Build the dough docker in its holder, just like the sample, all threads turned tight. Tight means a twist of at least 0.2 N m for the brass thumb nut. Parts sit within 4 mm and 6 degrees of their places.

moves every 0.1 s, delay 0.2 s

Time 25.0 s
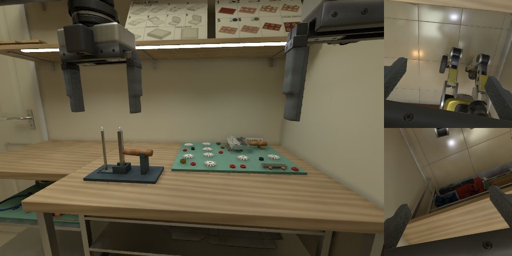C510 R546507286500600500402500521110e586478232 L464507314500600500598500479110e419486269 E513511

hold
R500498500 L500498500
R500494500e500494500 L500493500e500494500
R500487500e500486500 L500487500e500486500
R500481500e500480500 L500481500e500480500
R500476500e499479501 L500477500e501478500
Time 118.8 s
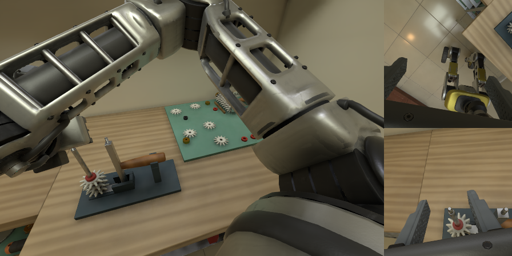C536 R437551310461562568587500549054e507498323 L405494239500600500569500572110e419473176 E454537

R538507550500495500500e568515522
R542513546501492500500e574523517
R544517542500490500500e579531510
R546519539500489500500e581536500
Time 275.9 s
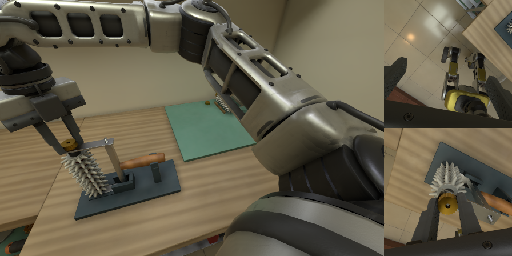C536 R439556305500600500565500576026e507506327 L405494239500600500569500572110e419473176 E454537

R499500500500539500500
R499500500500531500500
R499500500500523500500
R500500500500517500500
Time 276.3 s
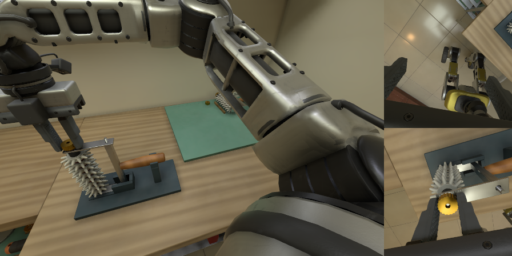C536 R438556305500600500598500522026e507503326 L405494239500600500569500572110e419473176 E454537

R500500500500509500500
hold
R499500500500501500500
hold
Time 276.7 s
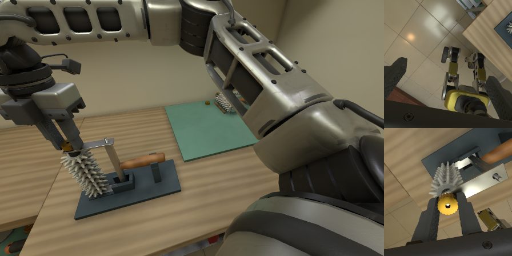C536 R439556305500600500600500502026e508502325 L405494239500600500569500572110e419473176 E454537

R499500500500502500500
R499500500500507500500
R500500500500514500500e502494497
R500500500500520501500
R499500500500523500500
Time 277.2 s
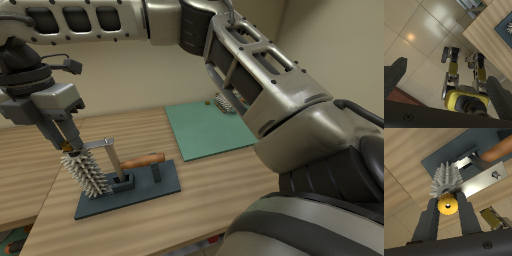C536 R438556305500600500600500495026e508502325 L405494239500600500569500572110e419473176 E454537

R499500500500524500500
R499500500500524500500
R500500500500524500500
R500500500500522500500
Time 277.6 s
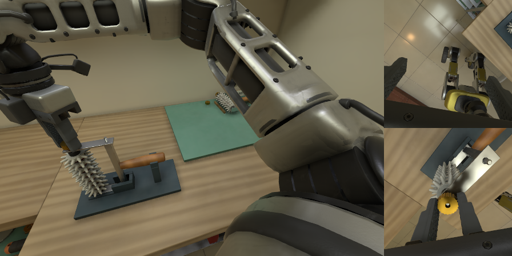C536 R438555305500600500593500464027e508499324 L405494239500600500569500572110e419473176 E454537

R500500500500519500500
R500500500500515500500
R500500500500511500500
R500500500500509500500
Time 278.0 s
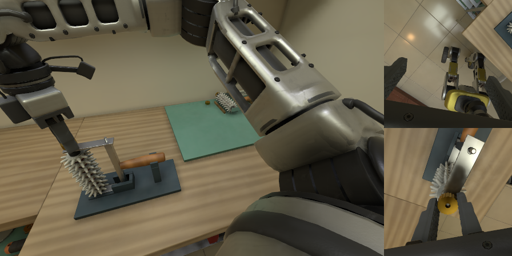C536 R438555305500600500578500438026e508497323 L405494239500600500569500572110e419473176 E454537

hold
hold
R500500500500501500500
hold
